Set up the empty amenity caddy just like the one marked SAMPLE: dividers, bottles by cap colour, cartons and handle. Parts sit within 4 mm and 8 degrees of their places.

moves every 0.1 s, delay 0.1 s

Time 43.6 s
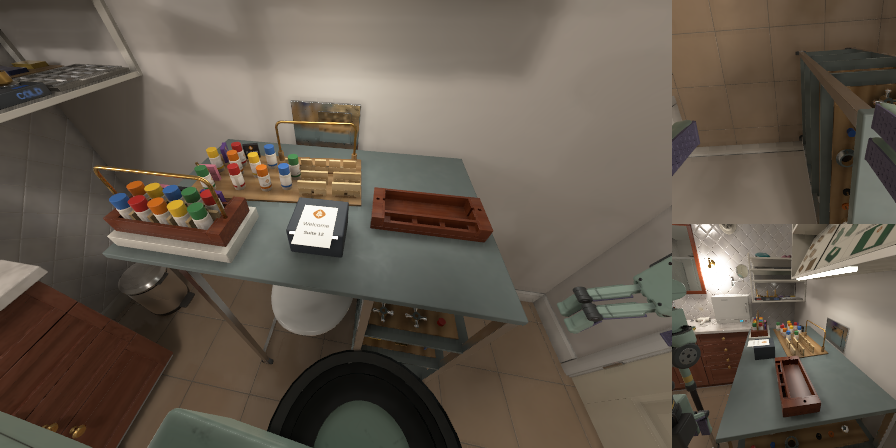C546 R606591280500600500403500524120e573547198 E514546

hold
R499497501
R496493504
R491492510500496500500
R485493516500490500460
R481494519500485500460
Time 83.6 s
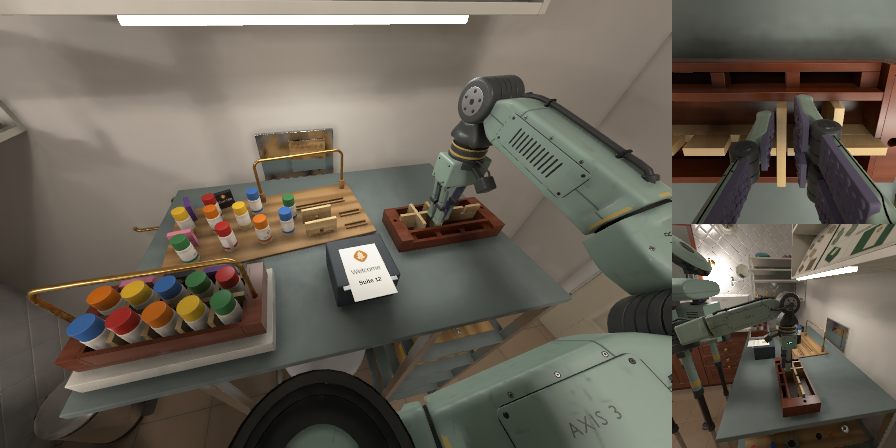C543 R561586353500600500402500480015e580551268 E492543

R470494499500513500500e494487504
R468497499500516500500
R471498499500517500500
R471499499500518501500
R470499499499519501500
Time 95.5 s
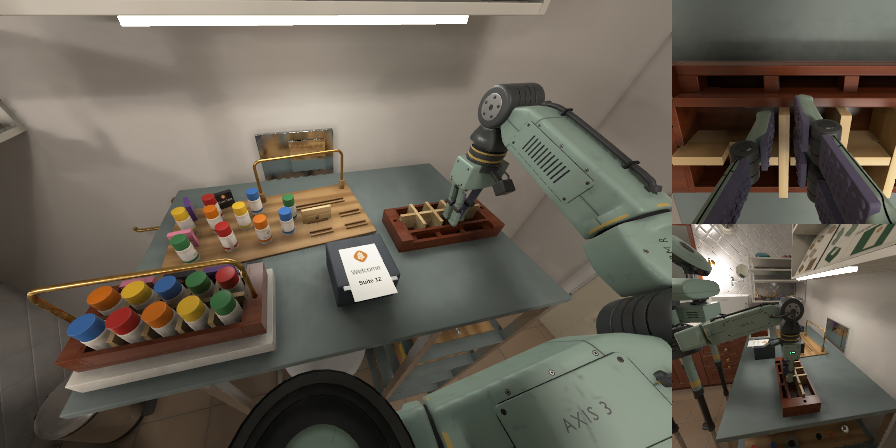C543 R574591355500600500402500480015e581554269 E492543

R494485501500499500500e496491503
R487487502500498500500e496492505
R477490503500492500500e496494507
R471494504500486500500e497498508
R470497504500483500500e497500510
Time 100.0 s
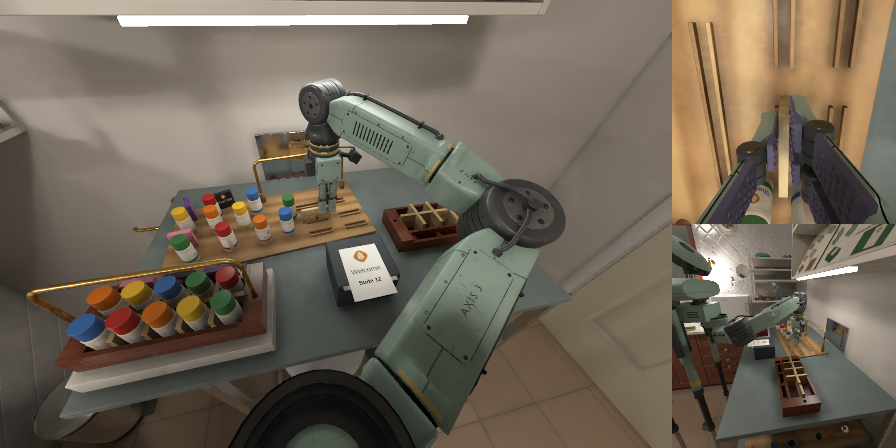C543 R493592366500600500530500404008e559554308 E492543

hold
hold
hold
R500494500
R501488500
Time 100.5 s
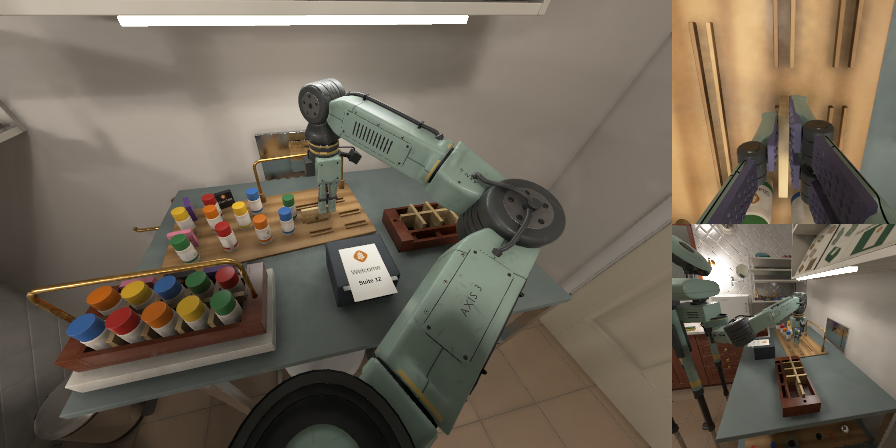C543 R493591366500600500530500404007e558554308 E492543

R504484499
R509484499500501500500
R520486498501505500500e508492488
R530491496501510499500e514493481
R532494495502514499500e516495479
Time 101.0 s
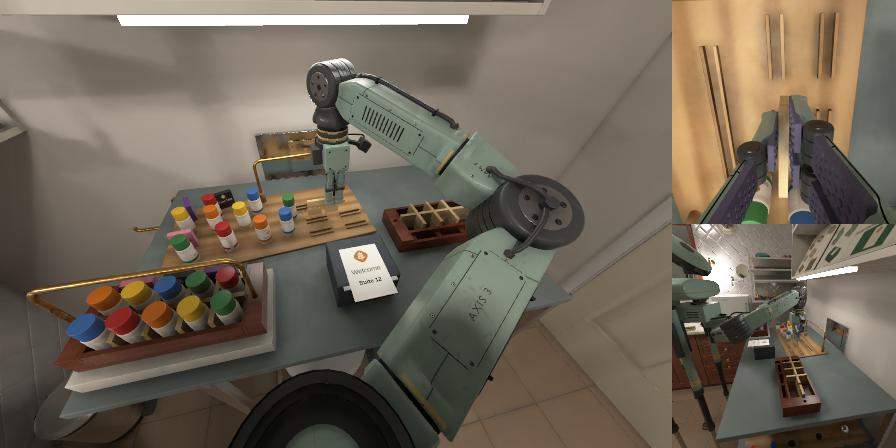C543 R501584365500600501522501403007e561550303 E492543

R531495496502517499500e515495479
R529495497502517498500
R530495496503518498500
R531494496503518499500
R532494496503518500500e511495478
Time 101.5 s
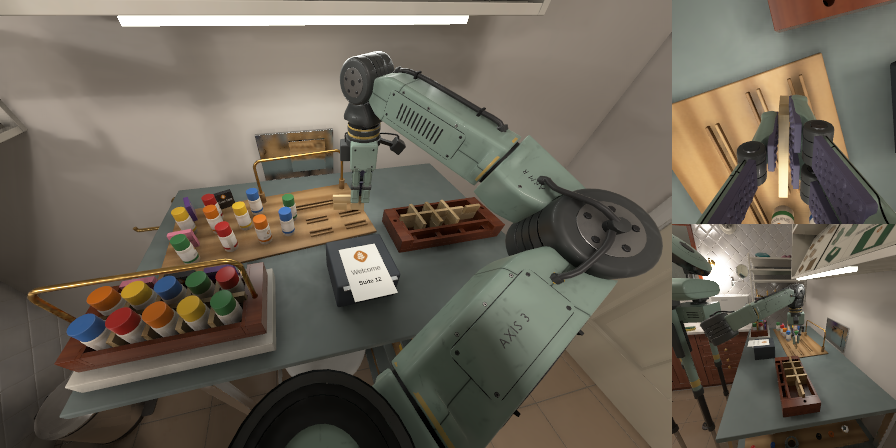C543 R518581363503600506490506401007e569549292 E492543

R532495497503518499500
R533495496503518499500
R534495496503518500500
R534495496504518500500e509497478
R534495496504518500500e508495477
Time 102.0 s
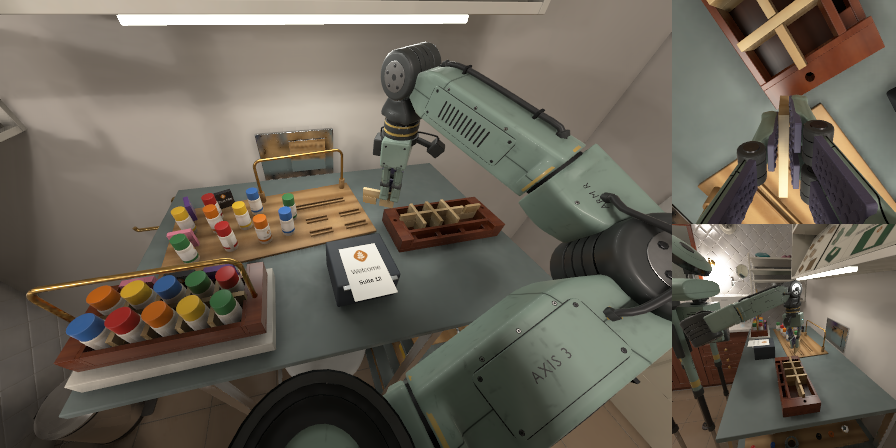C543 R536578361506599510457512410007e574547280 E492543

R534496495504517500500e508498479
R535497496504518500500e507499480
R533498496504518501500e506500481
R532498496504518501500e506501482
R532499496504517501500e505501484
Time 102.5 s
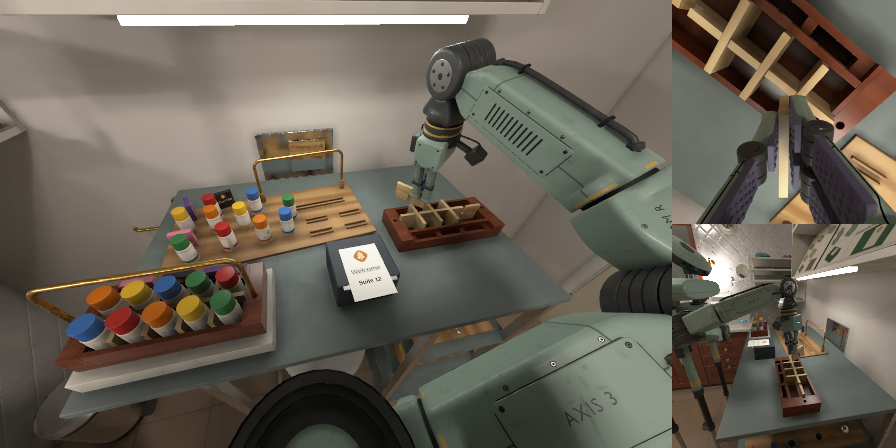C543 R554577359509598515430517431007e578547270 E492543

R531500496504517501500e505502484
R530501496504518501500e504502485
R529501496505518501500e504502485
R528501496505517501500e503501486
R527501497505517502500
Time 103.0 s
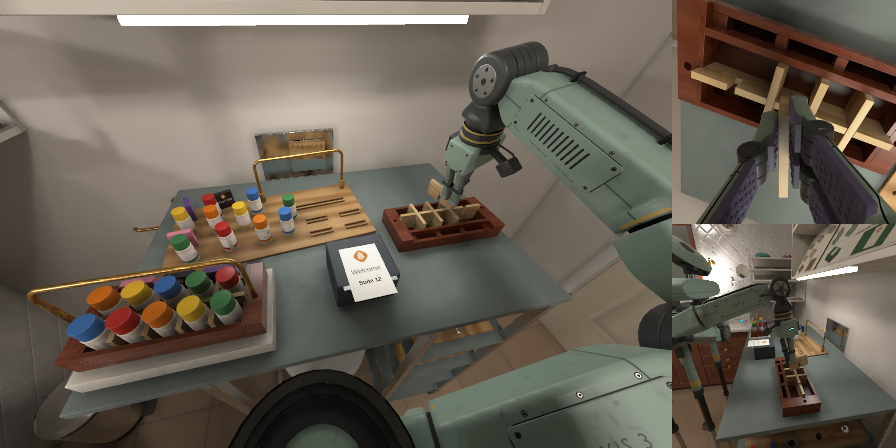C543 R570577357512597520411520459007e580548261 E492543

R528501497504517502500
R530503496504513501500
R527504496503509501500e503504490
R519507498e502503493
R509509499
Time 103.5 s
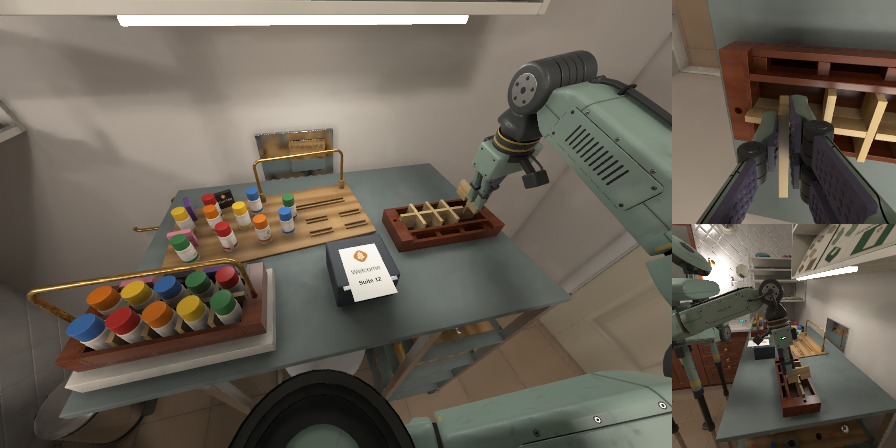C543 R584579355514596523404519480007e582550256 E492543

R502506500
hold
hold
R499501500
R500503500
R500503500
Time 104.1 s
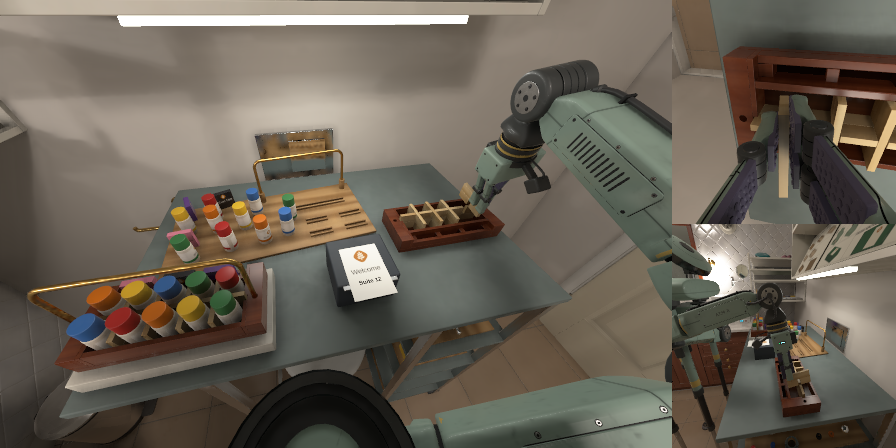C543 R585581355514596523404519479007e582551256 E492543

R500503500
R499502502
R499501504
R499503505497501499500
R499505504494502498500
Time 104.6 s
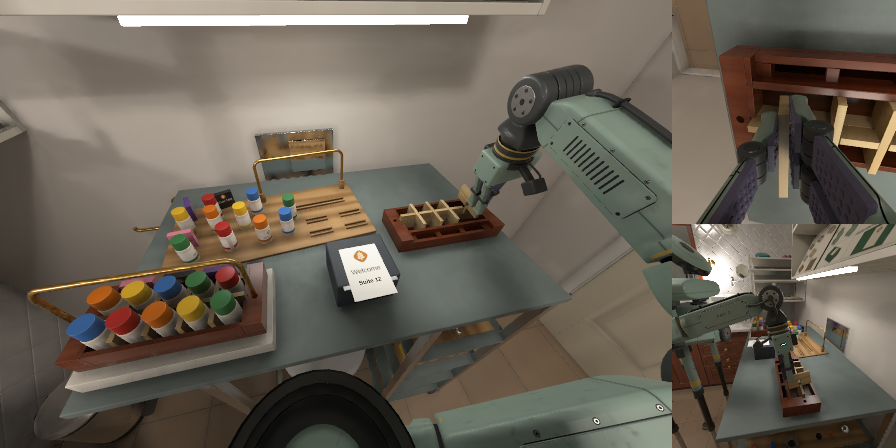C543 R585582356514596522404519480007e582551258 E492543

R499505503492502498500
R499505502493501499500
R500504500496501499500
R500502498498500499500
R500503499496501499500
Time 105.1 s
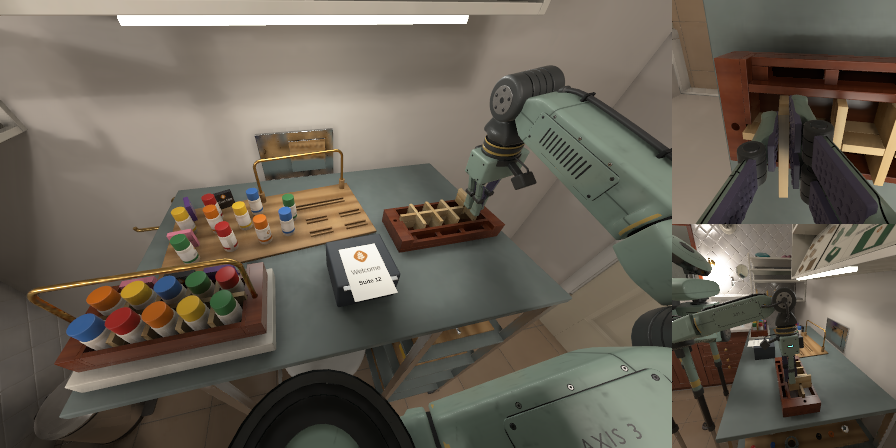C543 R584585357517598511404519480007e581549263 E492543

R499505501493501499500
R497505501494501499500
R495503500
R496501500
R498502501500500502500
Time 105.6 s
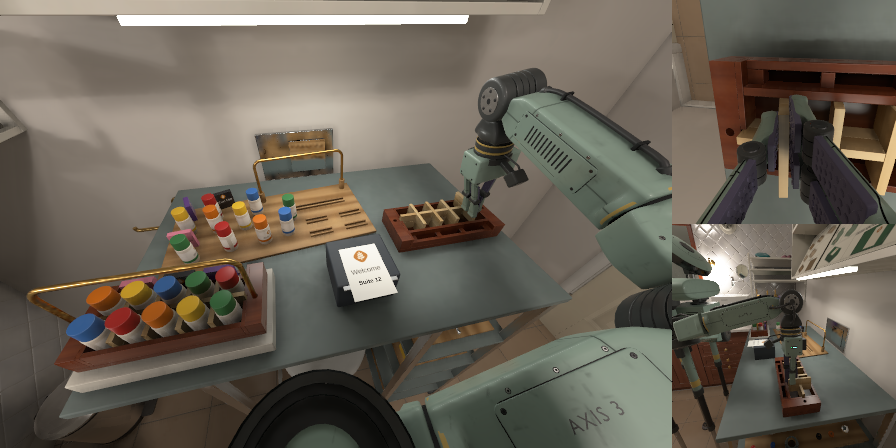C543 R583586357519598504404520480007e579549268 E492543

R500503501498500507500e500503504
R502503500497499512500
R501503500498499509500
R500502500
hold
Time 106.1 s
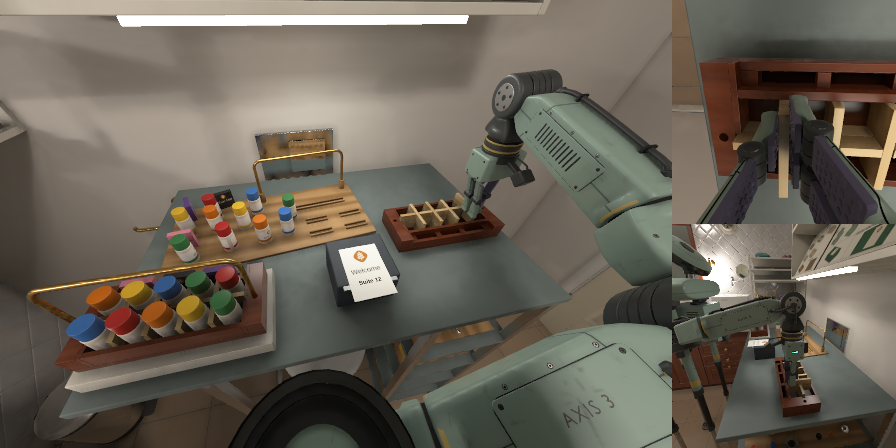C543 R584587357507600502402508480007e580551269 E492543

hold
R501504500499500504500
R502508501499500508500
R502510501499500506500
R501509500
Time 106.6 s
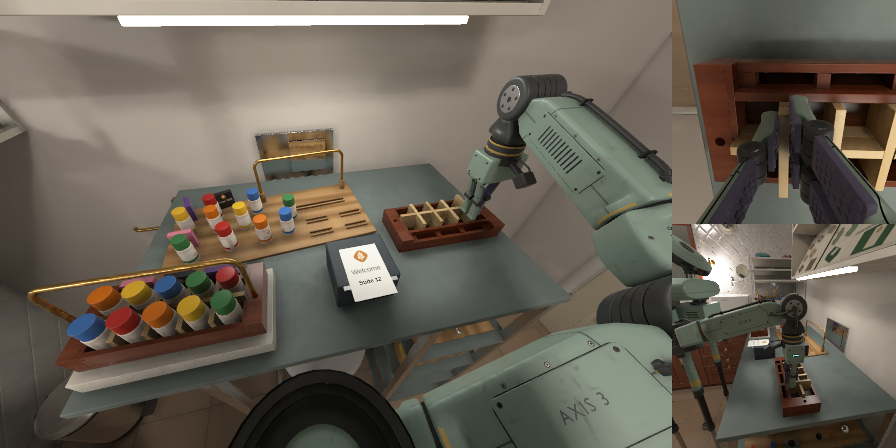C543 R584589358500600501402501480007e580554271 E492543

hold
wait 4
R501501500
hold
hold
R501501500500500500510
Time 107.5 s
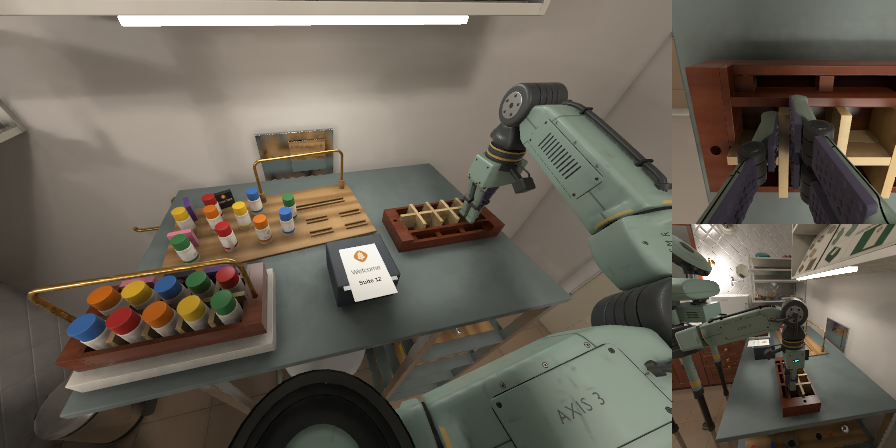C543 R585591358500600500402500480007e581555271 E492543

R501501500500500500508
hold
hold
hold
hold
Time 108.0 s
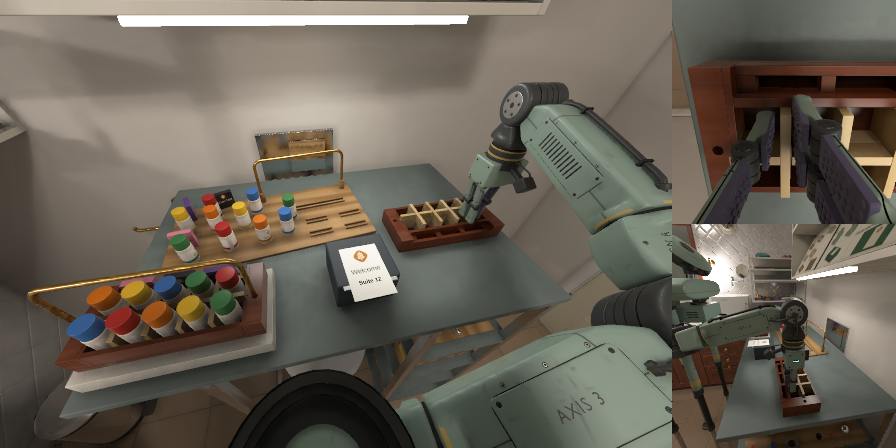C543 R585591358500600500402500480015e581555271 E492543

R499496500
R498490500
R494486500e496489501
R487486499
R473489497
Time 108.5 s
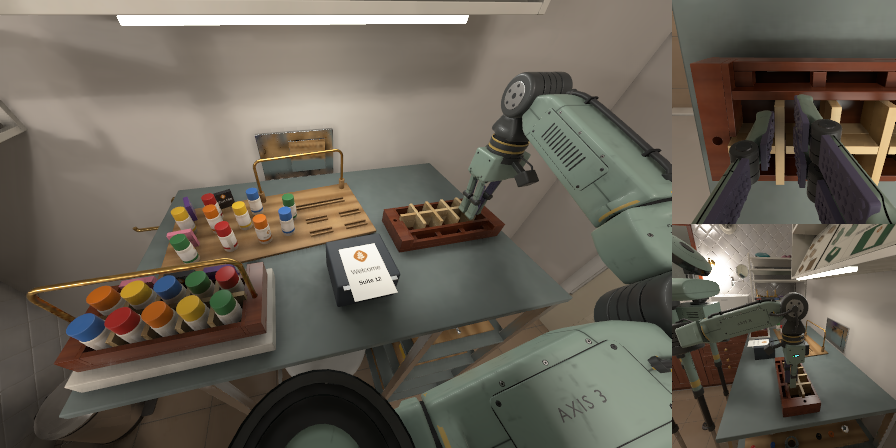C543 R582586357500600500402500480015e579551271 E492543

R461492496500500500524
R453495495e498493499
R447495495e497491501
R446495495e496492504
R447496495e495493507
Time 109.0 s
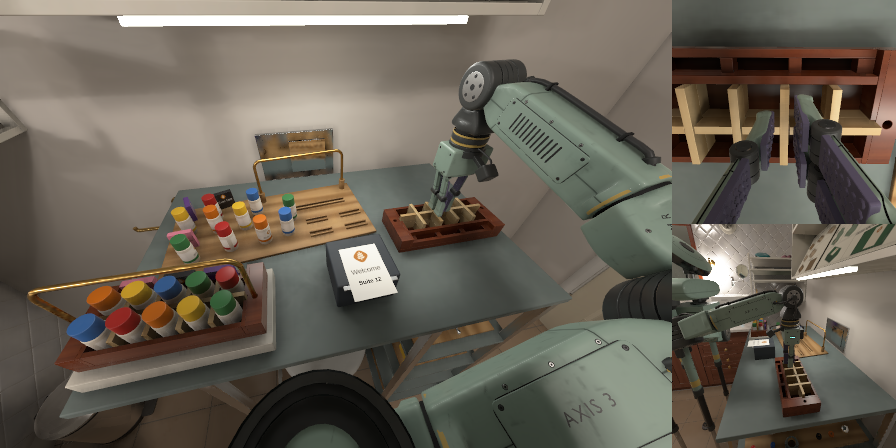C543 R557583355501600501402501480017e578548271 E492543

R446496495e493491510
R446496495e492490512
R445496495e490489515
R446496496e488489516
R447496495e487489518
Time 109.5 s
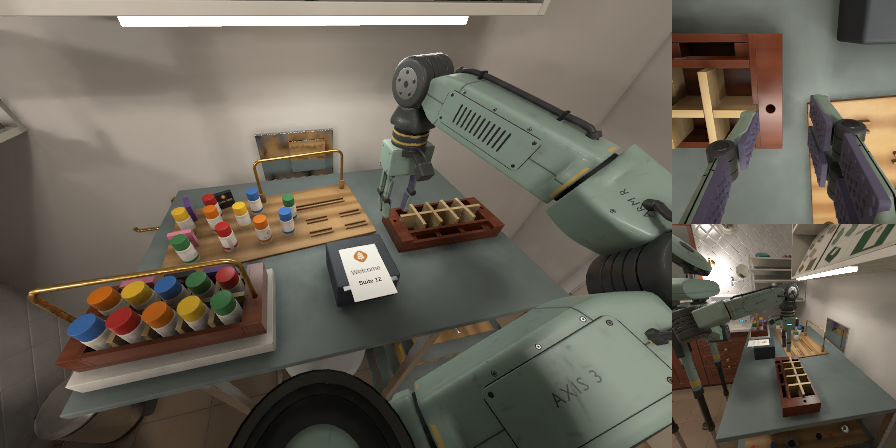C543 R528581352501600501402501480039e573542277 E492543

R445496495e485488520
R445496495e485496526
R446497495e485503531
R447497495e482500530
R447497495e478500532
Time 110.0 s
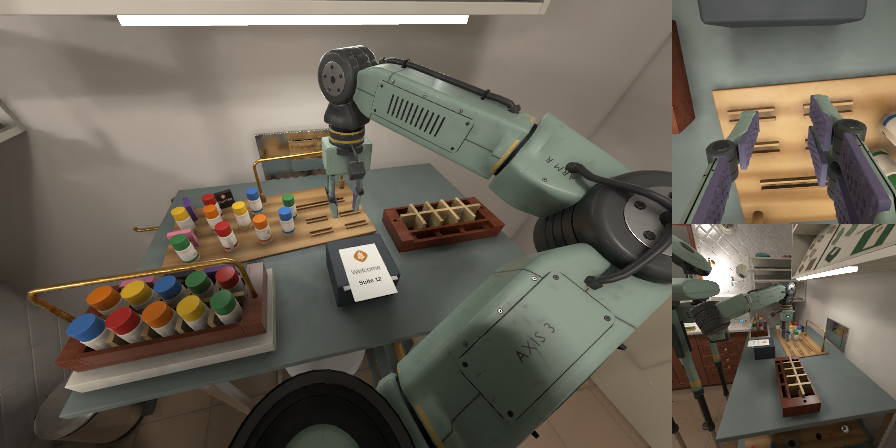C543 R498579349501600500402501480039e564539291 E492543

R447497495e476503534
R446497495e472498531
R446497495e469499532
R448496495e467503533
R453497496e468499526
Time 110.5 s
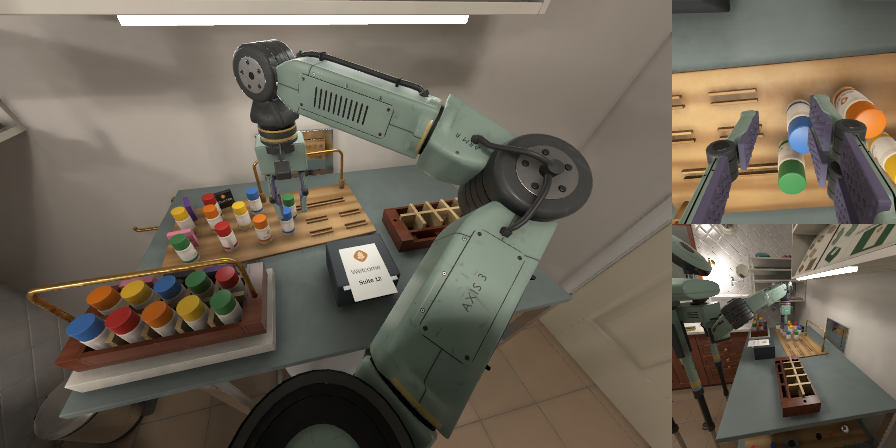C543 R470577347501600500402501480039e549539309 E492543

R459499496e471495518
R472501497500500501500e481496510
R486504499
R495503500
R498501500
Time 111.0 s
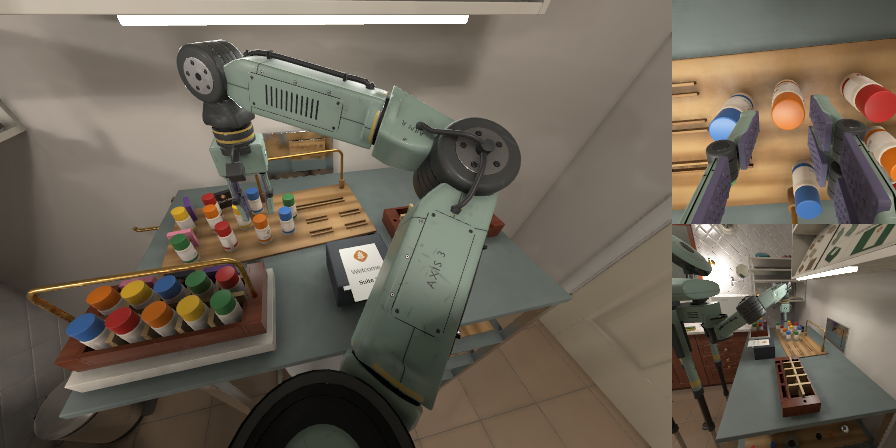C543 R457577345500600500402500480039e539537315 E492543

hold
hold
R500504500
R499509501
R499514501
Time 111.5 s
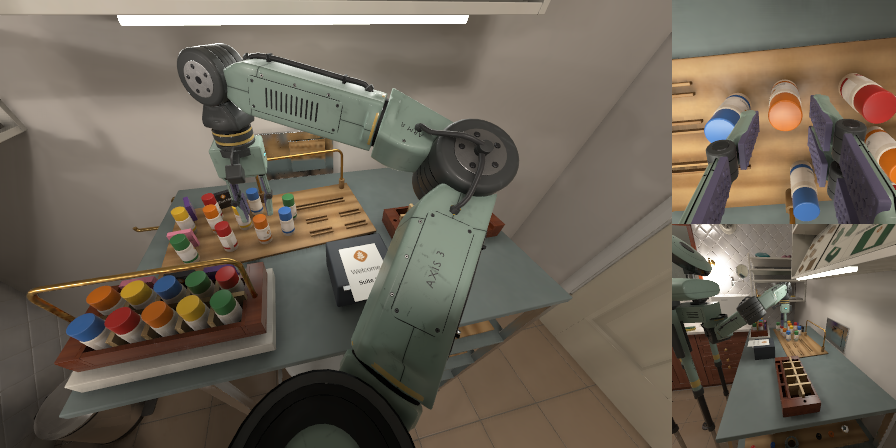C543 R456579346500600500402500480039e539538315 E492543

R500517500499500500484
R500515500
R500511500500500500500
R500506500
hold
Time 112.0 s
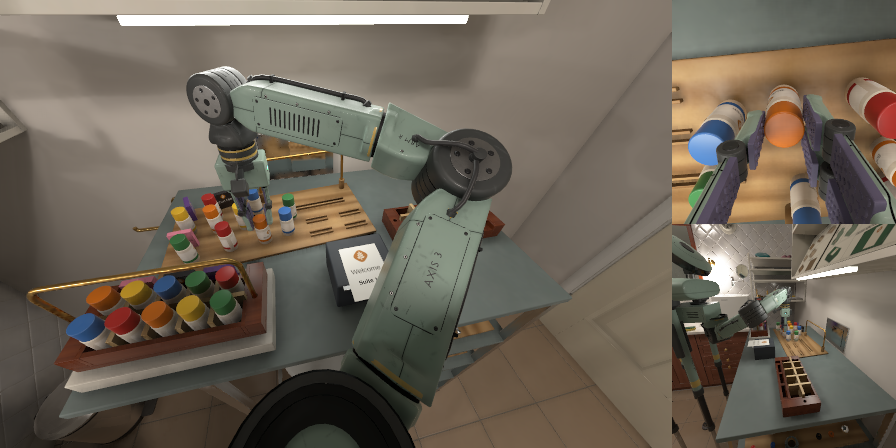C543 R456585346500600500402500480028e540541317 E492543

hold
R500498500
R501493499e500494497
R506488497
R514487494
R527489492500503500500
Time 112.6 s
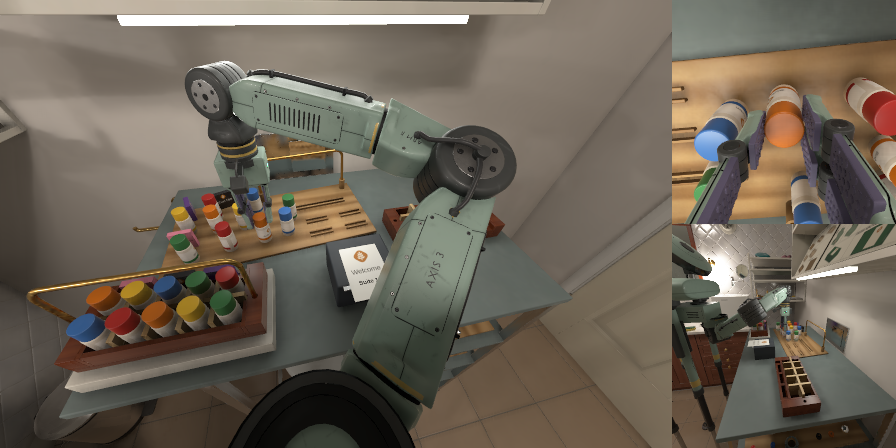C543 R458582345500600500402500480028e542540314 E492543

R539492491500506500500
R548493493500508500500e535502471
R551493498499510500500e534502469
R553492503499511499500e530503470
R553492506499511499500e527505472
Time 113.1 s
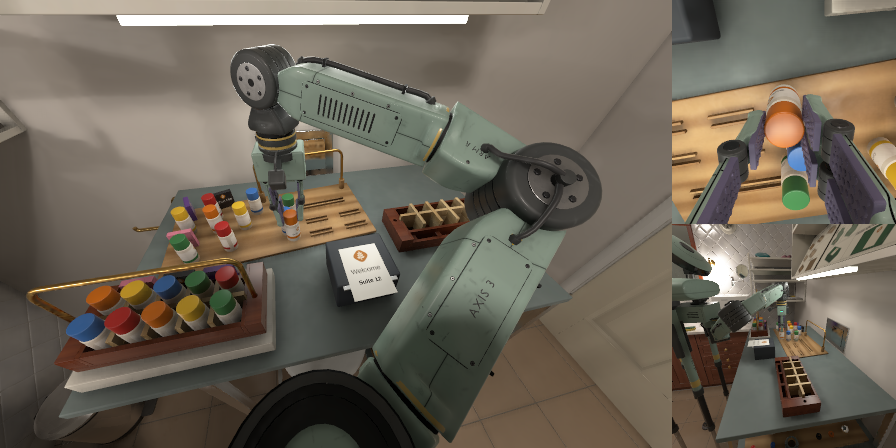C543 R481577342499600500400499493028e560541300 E492543

R553492508500511499500e524506473
R552493508500510499500e520505475
R553493509500509499500e518505475
R552493509500509500500e515505478
R553493509500509500500e513505479
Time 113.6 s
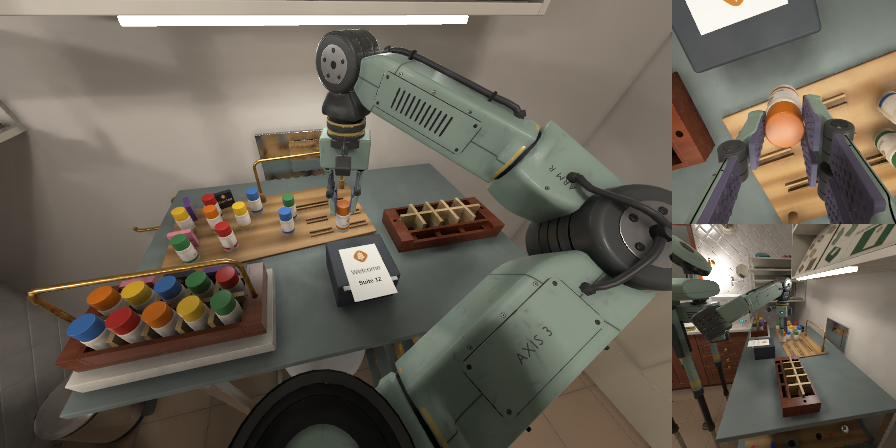C543 R509573346499600500401499512028e571545286 E492543

R552493509500509499500e511504481
R551494509500509499500e507495479
R552495509500509499500e504488477
R553496509500509499500e503492482
R553496510501509499500e504499489
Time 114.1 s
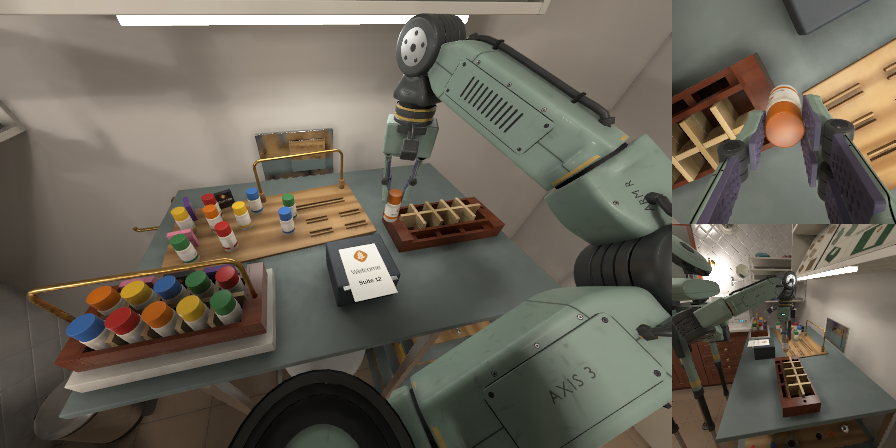C543 R538570351499600499404500528028e575543275 E492543

R552497510501509499500e503502494
R551498509500509499500e502502497
R553499510500510499500e500501500
R552499511500510499500e499500503
R550499510500509499500e498501507
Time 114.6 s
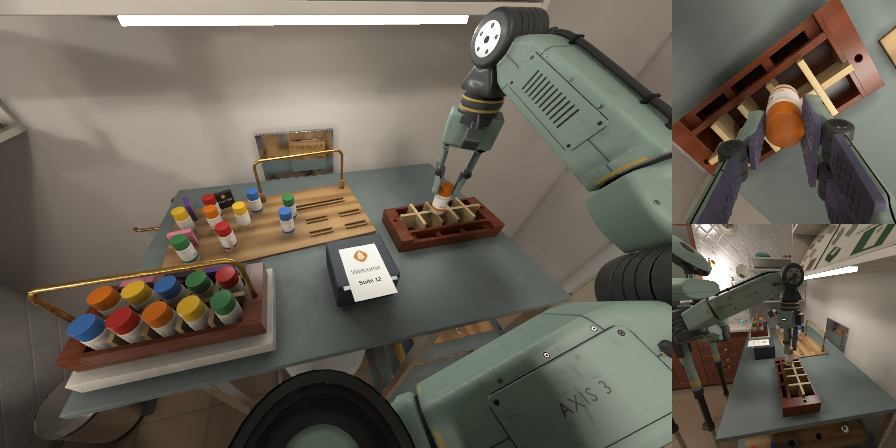C543 R566569356499600499411500545028e575544274 E492543

R549499510500508499500e496500510
R542502509501506499500e497502510
R533503507e498503509
R520506505500501499500e499503505
R509508503
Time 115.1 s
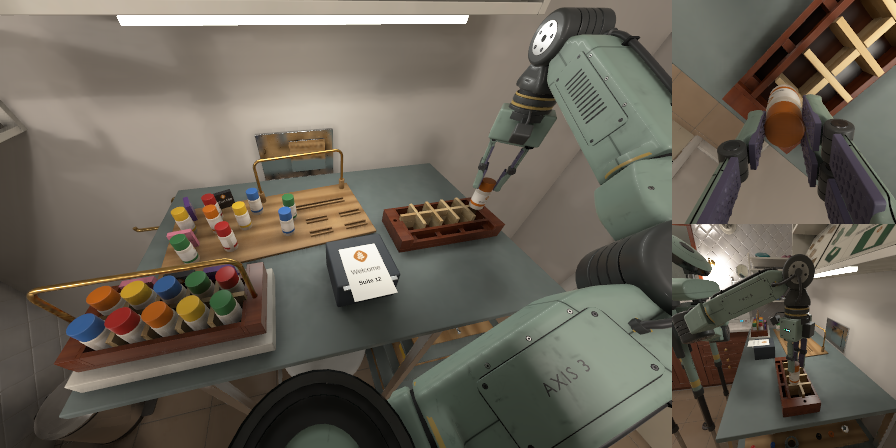C543 R589569360499600500416500555028e574545279 E492543

R502506502
hold
hold
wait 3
R499499500
hold
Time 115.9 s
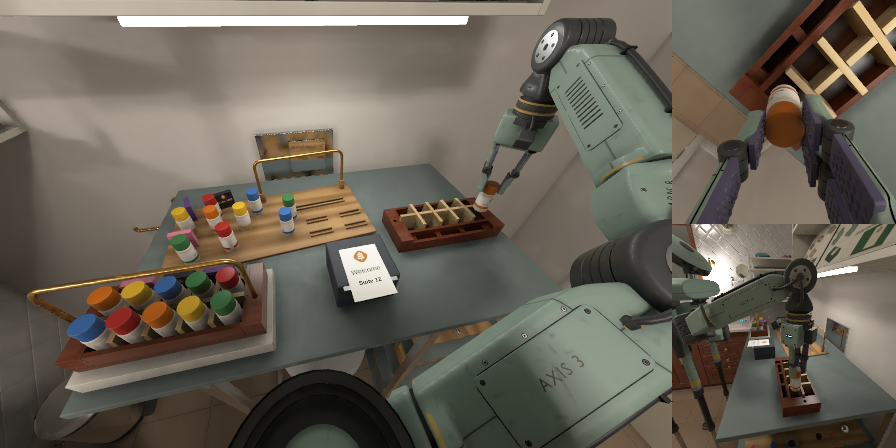C543 R590571360500600499416500555028e574546279 E492543

R499500500
hold
hold
R500502500501500500500
R500504500
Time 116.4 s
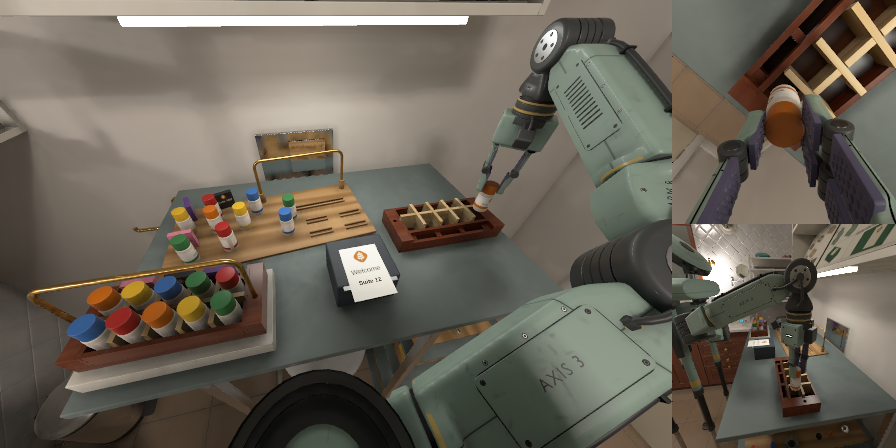C543 R590572360500600500416500555028e575546278 E492543

R500508499
R500512499
R500516500
R500518500
R500517500
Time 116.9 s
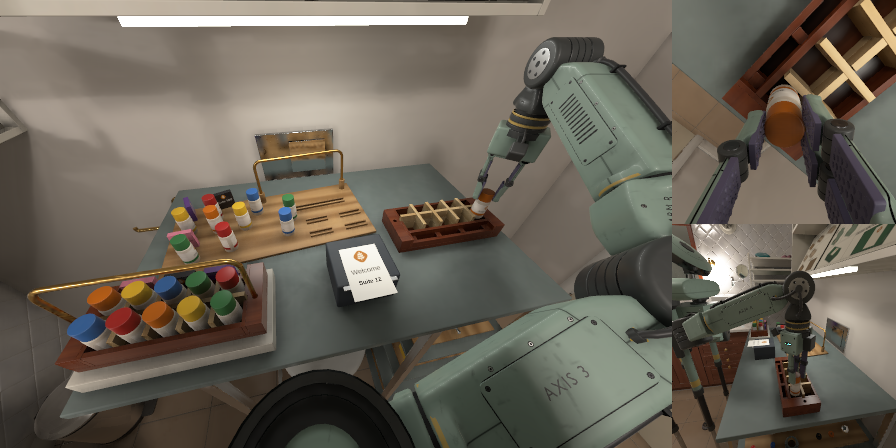C543 R590579360500600500416500555028e577550276 E492543

R500516500e503505495
R500512500e502503496
R500507500
R500503500
hold
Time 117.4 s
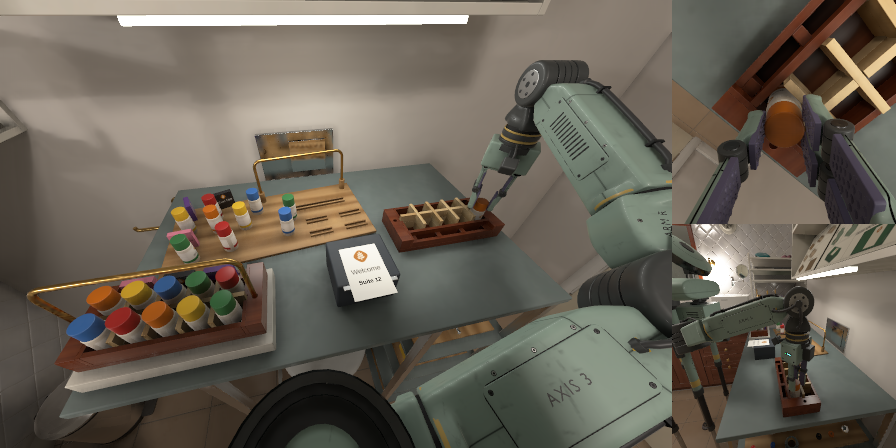C543 R590584360500600500416500555028e578552275 E492543

hold
hold
hold
R501501499
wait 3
R500501500500500500510
R500501500500500500506
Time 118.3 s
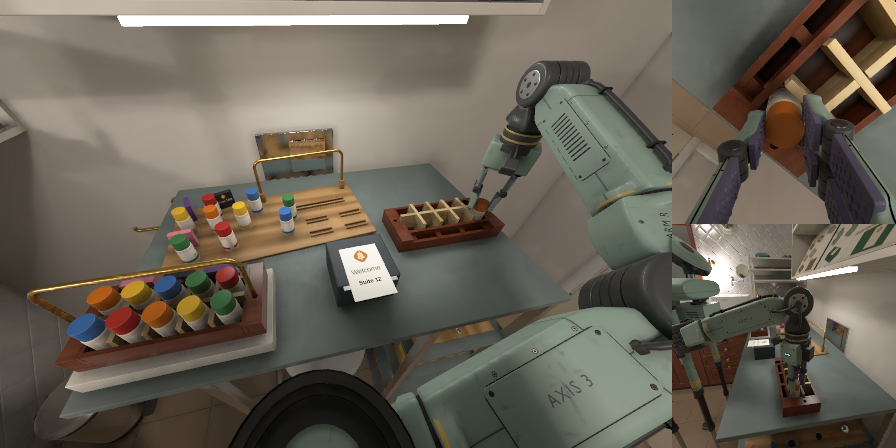C543 R590584360500600501416499555028e579552275 E492543

hold
hold
hold
hold
R500494500
R500488500
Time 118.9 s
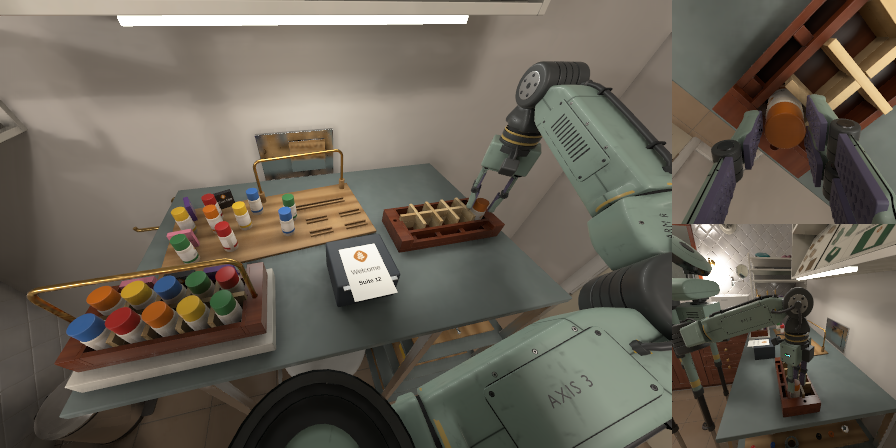C543 R590584360500600501416499555034e578552275 E492543

R499482500
R496481500
R486487499
R475493499500498500500e499494496
R462497498500494500500e500496495
